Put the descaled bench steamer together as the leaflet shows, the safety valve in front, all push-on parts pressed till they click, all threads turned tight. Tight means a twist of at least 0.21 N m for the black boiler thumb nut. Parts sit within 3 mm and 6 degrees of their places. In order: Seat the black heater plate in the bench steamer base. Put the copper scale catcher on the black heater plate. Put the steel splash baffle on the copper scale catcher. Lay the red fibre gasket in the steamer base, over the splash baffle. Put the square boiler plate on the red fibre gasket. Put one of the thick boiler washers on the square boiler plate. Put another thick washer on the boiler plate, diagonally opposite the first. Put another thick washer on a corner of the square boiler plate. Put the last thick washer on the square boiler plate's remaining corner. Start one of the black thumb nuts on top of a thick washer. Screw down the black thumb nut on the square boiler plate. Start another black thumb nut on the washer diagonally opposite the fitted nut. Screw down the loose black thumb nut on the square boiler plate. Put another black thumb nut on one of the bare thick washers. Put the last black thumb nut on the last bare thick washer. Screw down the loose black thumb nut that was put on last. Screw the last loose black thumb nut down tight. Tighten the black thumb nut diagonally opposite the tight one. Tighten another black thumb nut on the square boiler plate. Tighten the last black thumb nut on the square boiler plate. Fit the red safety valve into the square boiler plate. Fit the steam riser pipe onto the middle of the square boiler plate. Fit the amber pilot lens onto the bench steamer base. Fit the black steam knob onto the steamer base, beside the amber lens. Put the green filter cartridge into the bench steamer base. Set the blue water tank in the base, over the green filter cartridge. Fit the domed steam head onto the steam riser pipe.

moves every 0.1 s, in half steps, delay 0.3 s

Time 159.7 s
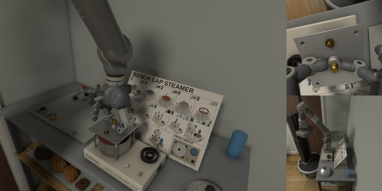C527 R482600380499600501433498574021t500477657i530595676m500521659r470599675e447456328

hold
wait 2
R500500500
R500506500
R498510499
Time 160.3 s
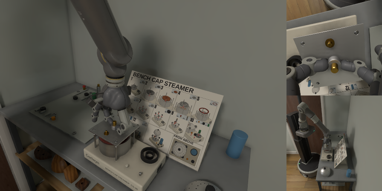C527 R482601380499600501433498574021t500477657i530595676m500521659r470599675e447456328

R500512500
R500514500
R500514500
R498512499
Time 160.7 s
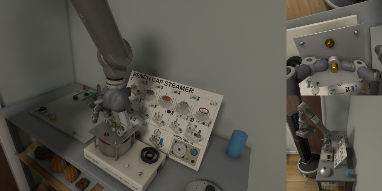C527 R482604380499600501433498574021t500477657i530595676m500521659r470599675e449457328

R498508499
R500506500
R500504500
hold
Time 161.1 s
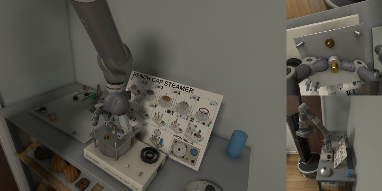C527 R482607380499600501433498574021t500477657i530595676m500521659r470599675e450459329

hold
R500504500
R503504500
hold
R503504500
R503502500
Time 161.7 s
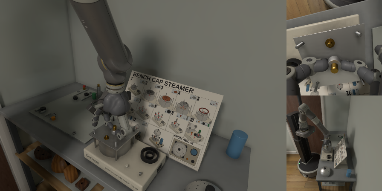C527 R483607380498600501433498574021t500477657i530595676m500521659r470599675e451459329

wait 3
R500502500
R498502499
R497502500
hold
hold
Rt500513494m500476487r500499500
Rt500505498m500491496
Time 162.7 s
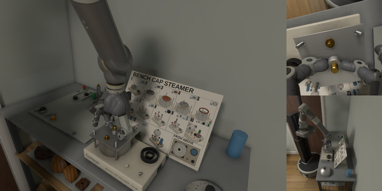C527 R483607380499600501433498574021t500477657i530595676m500522659r470598675e451459330

Rt500499500m500500501r500501500
Rt500498500m500502500r500501500
Rt500497500m500503500
Rt500496500m500503500
Rm500503500
Rt500497500
hold
Rt500498501m500502501
Rt500498501
R500492500m500502501
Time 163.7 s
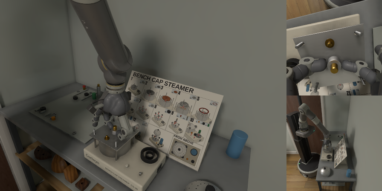C527 R483607380499600501433498574030t500472656i530595676m500526659r470599675e451459330

R500482500
R500478500t500500501i500511494r500509494
R500478500i500517491r500517489
Ri500517490m500499500r500519487
Ri500515490r500515489
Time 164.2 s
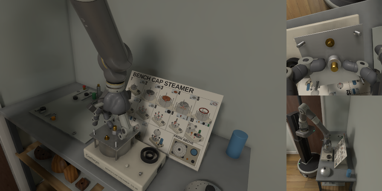C527 R483605380499600501433498574033t500471657i530595676m500527660r470599675e449457329

R500500500i500513490r500510492
Ri500510492
R500496500t500504500i500506495m500496500r500504497
R499484502t500502500i500502498m500497499r500501499
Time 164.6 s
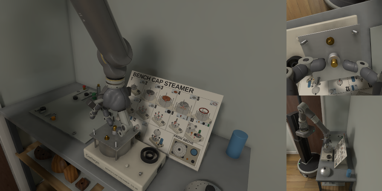C527 R483602380499600501433498574032t500471657i530616664m500527660r470620661e448456328

R495468503t500508497i500496504m500487495r500495504
R480456511t500501500i500501500m500498500r500500499
R460456521500498500500t500506497i500496503m500490496r500497503
R437478536498496499500t500499502i500502498m500505503r500504497
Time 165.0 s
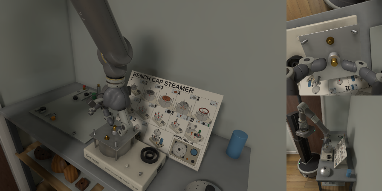C527 R482600380499600501433498574027t500473657i530624658m500523659r470624658e445454327

R415506546498494499500i500504496r500502498
R404530552500492500500t500498502i500503497m500506503
R400548554499492502500i500505496
R404560552500492500500e516522570
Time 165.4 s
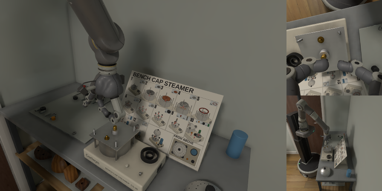C527 R472593386500600500432499573018t500477657i530619662m500518658r470624658e437449332

R411564550500492500500i500505496e521530574
R419564544502494501500i500504496e516532580
R428562538502494501500i500502498e505532586
R440556533501494498500e497530580
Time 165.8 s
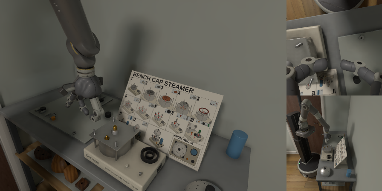C527 R451605398500600500427500569023t500476658i530622659m500522660r470624657e440453347

R454550526501496498500e494528571
R468540515
R482530508
R492516503500498500500
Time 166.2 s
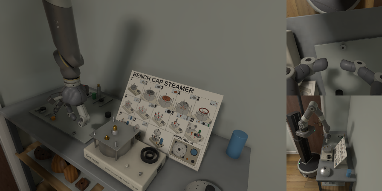C527 R436618406500600500425500566024t500475658i530625657m500522660r470624657e441460365

hold
R500500500
hold
hold
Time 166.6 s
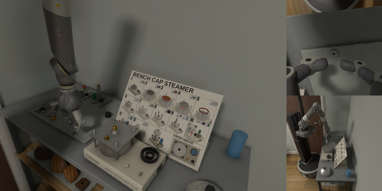C527 R432624408500600500424500565024t500475658i530625657m500522660r470624657e440463371

R500508500
R501518498
R500522500
R500522500
R500520500
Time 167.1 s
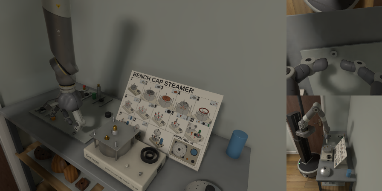C527 R432625408500600500424500565024t500475658i530625657m500522660r470624657e440464373

R501518498
R500518500
R500518500
R500514500
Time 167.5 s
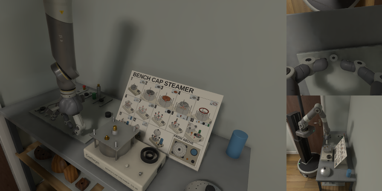C527 R432630408500600500424500565024t500475658i530625657m500522660r470624657e440467377

R500510500
hold
hold
Rt500503500m500497500
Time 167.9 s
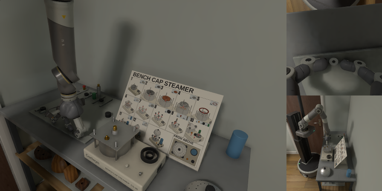C527 R433633408500600500424500565024t500475658i530625657m500522660r470624657e439469380

Rt500505500m500496500
Rm500496500
Rt500504500m500496500
Rt500503500m500496500
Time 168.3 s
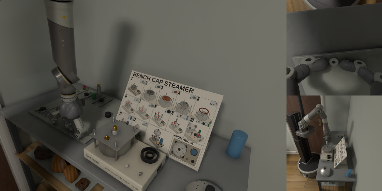C527 R433633408500600500424500565021t500476658i530625657m500521660r470624657e439469380

Rt500503500m500496500
Rt500503500m500496500
Rt500504501m500499501
Rt500500499i500499501m500498499r500499501
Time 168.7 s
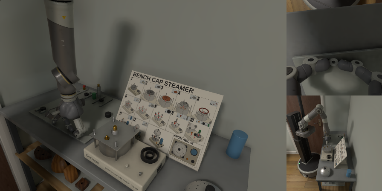C527 R433633408500600500424500565013t500480657i530625657m500516659r470624657e439469380

Rt500501499i500493506m500496498r500496504
Rr500493506
R500496500t500503499i500492506m500495498r500492506
R501490498i500492506r500492506
R501486498i500492506r500492506
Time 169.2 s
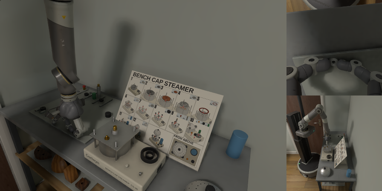C527 R432633408500600500424500565011t500481657i530621660m500515659r470622659e439469380

R498482499i500492505r500492505
R500480500i500492505r500492505
R500480500i500492505r500492505
R500486500i500492505r500494504
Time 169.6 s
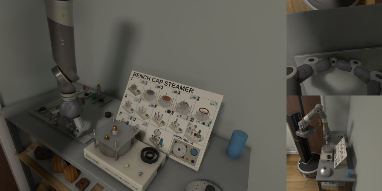C527 R433631408500600500424500565010t500481658i530612667m500514659r470613666e440467377

R500492500r500494504
hold
hold
hold
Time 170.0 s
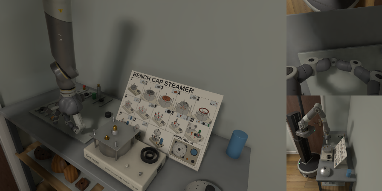C527 R432627407500600500424500565010t500481658i530603673m500514659r470604672e440465374

R504486498
R510472498
R522464496
R536460492
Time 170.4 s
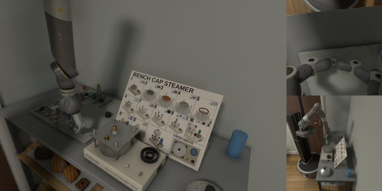C527 R433627407500600500424500565010t500481658i530601674m500514659r470601674e440464373

R552452489
R563446486
R576440486500498500500
R585438484
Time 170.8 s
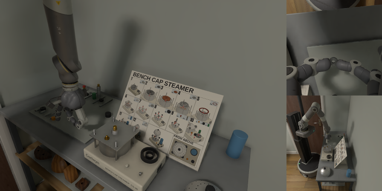C527 R439618406500600500424500565010t500481658i530601674m500514659r470601674e442460361

R589440482
R589444482502498501500
R585452484
R577466485
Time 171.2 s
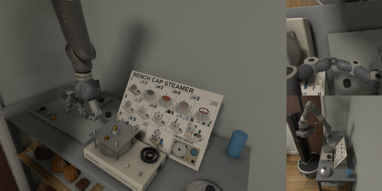C527 R453607403500600500423500564010t500481658i530601674m500514659r470601674e444456348

R564486487
R550502491498500499500
R531516495
R511522499
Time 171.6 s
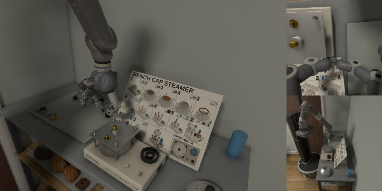C527 R473596399500600501422499563010t500481658i530601674m500514659r470600674e446456336

R500516500
hold
hold
hold
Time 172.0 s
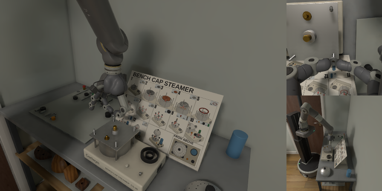C527 R479599398500600500422500563010t500481658i530601674m500514659r470600674e449458337

R500504500
R500506500
R500510500
R501514498
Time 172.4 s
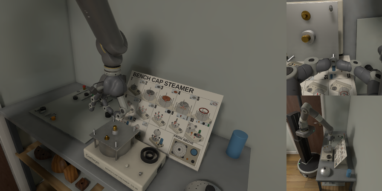C527 R479599398500600500422500563010t500481658i530601674m500514659r470600674e449458337

R500516500
R500516500
R500516500
R500514500
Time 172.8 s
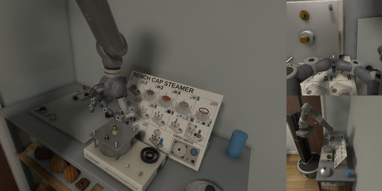C527 R479602398500600500423500563010t500481658i530601674m500514660r470600674e451460338

R500512500
R500508500
hold
hold
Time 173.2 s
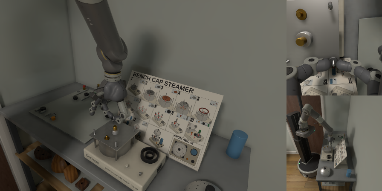C527 R479605398500600500422500563010t500481658i530601674m500514660r470600674e452461339

hold
Rt500502499m500498499
R500500500t500500501m500499500
Rt500498500m500502500
Rt500497500m500503500
Rt500494499i500506497m500508500r500506497
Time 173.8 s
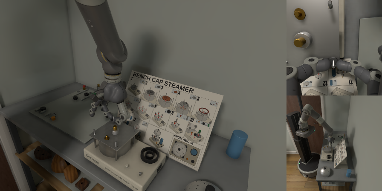C527 R479606398500600500422500563010t500481658i530601674m500514660r470600674e453462339

Ri500514491r500515491
Rt500497500i500515490r500515490
Ri500513490r500512491
Ri500511491r500510492
